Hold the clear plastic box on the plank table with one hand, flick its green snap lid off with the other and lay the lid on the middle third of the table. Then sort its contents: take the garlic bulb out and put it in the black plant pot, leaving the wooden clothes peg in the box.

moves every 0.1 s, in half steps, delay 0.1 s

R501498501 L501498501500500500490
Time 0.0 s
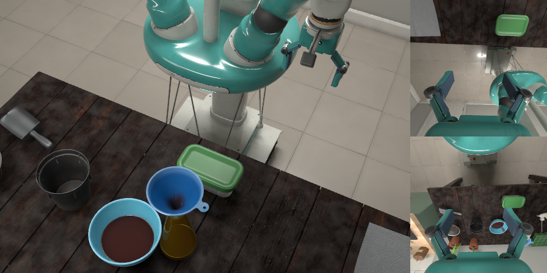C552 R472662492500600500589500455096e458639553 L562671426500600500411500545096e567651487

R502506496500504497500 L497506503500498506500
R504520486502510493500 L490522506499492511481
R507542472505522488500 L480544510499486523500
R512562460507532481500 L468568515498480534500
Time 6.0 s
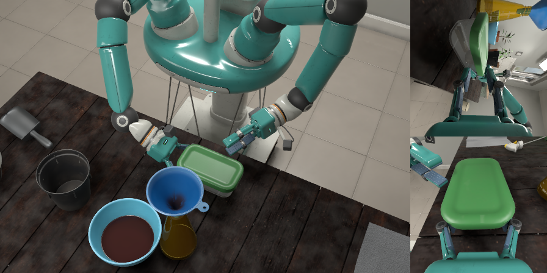C552 R501764427581543459454500411076e446691504 L525751438418526450478403487034e589666479

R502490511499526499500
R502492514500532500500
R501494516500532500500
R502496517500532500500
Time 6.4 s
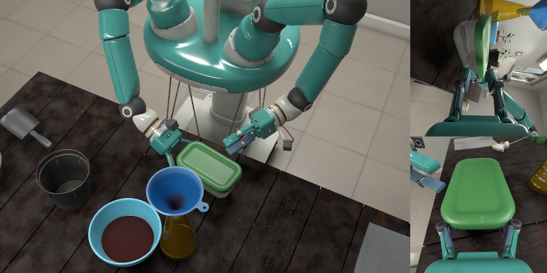C552 R502763429572542445439500421076e447684507 L525751438418526450478403487034e589666479

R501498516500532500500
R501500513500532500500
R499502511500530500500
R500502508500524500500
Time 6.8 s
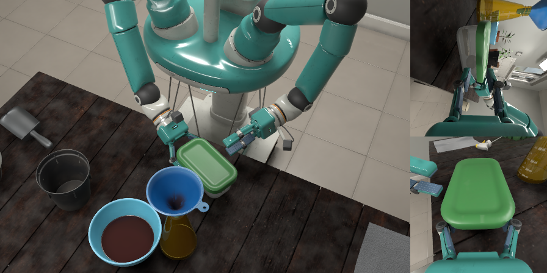C552 R502763433557542430422500437076e451678509 L526751438418526450478403487034e589666479

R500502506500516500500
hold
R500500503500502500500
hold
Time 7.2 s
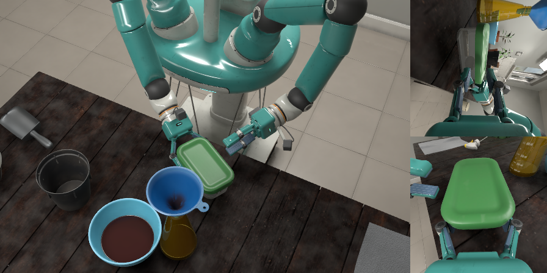C552 R502764434548542423415500447078e454677509 L526751438418526450478403487034e589666479

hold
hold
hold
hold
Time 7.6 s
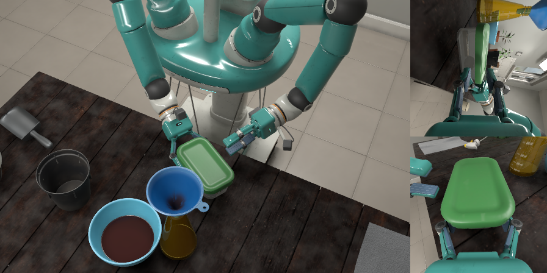C552 R502764434548542423415500447078e454677509 L526751438418526450478403487034e589666479

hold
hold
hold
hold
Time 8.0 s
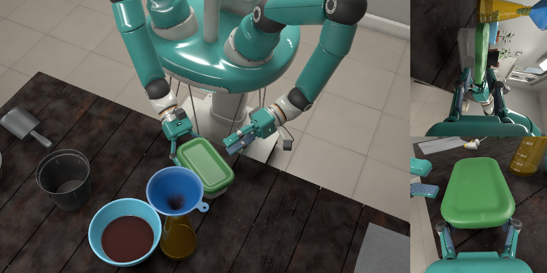C552 R502764434548542423415500447076e454677509 L526751438418526450478403487034e589666479

hold
L495500497500498500500
L488502495
L479504492500496500500
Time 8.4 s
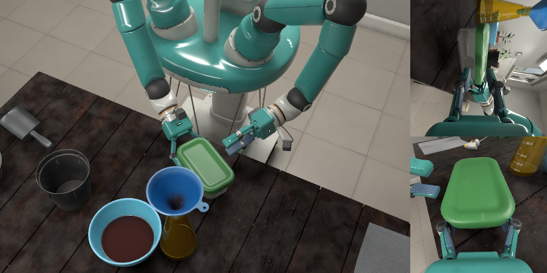C552 R502764434548542423415500447076e454677509 L525751438418526449478403487034e589666478

L475506487
L477504489501496501500
L482502492
L488502495
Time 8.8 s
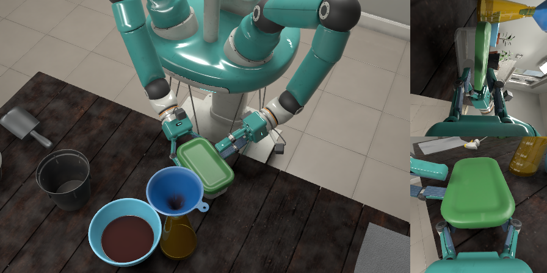C552 R502764434548542423415500447076e454677509 L520752435419526447479403485034e585668475

L493500495
hold
L500498500
L501498501500500500475
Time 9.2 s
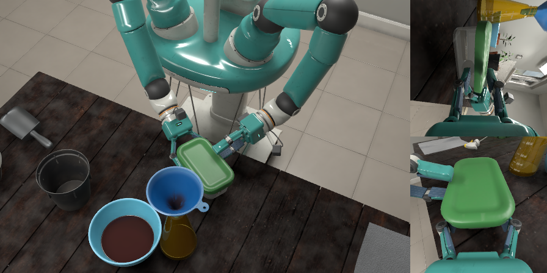C552 R502764434548542423415500447076e454677509 L518753434419526447479403485034e584669474

hold
hold
hold
hold
